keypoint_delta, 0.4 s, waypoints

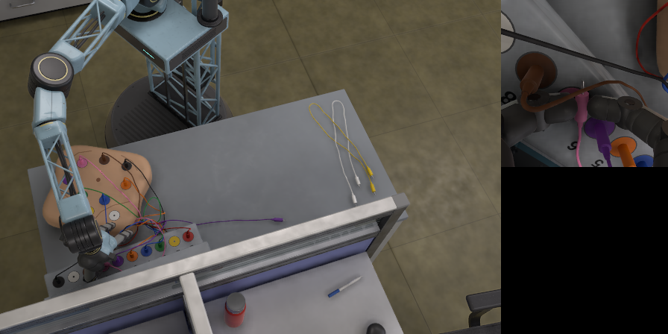R -334 1705 588, 3 100 8, 37 -8 93, 8, tips 0 -19 156, 30 110 168, 0 12 158, -30 109 169. Base. Camera 1811, 5 88 48, 100 -6 0

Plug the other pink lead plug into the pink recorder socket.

R500501500498500496502499505t500497500i500501499m500502500r500502499 B500500500
